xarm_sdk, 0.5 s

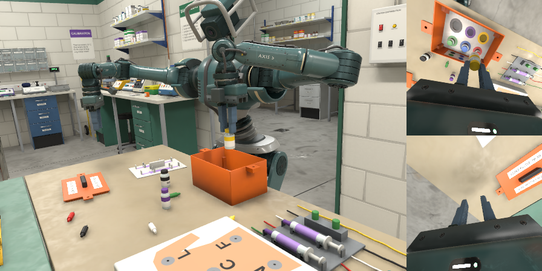R 479 -283 167, -1 0 -100, 65 76 -1, 30. L 356 286 197, 1 1 -100, 1 100 1, 22. Base. Camera 971 850 383, -66 -71 -24, -72 69 -7
right.set_servo_cartesian([478.6, -283.2, 167.5, -179.7, -0.1, 139.5])
right.set_gripper_position(229)
left.set_servo_cartesian([355.8, 286.4, 197.2, 179.7, 0.8, 179.7])
left.set_gripper_position(167)
base.move(0.0, 0.0, 0.0)

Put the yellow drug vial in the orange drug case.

right.set_servo_cartesian([478.6, -283.0, 167.3, -179.6, -0.1, 139.5])
left.set_servo_cartesian([318.0, 314.7, 117.4, 179.5, 0.3, 180.1])
left.set_gripper_position(97)
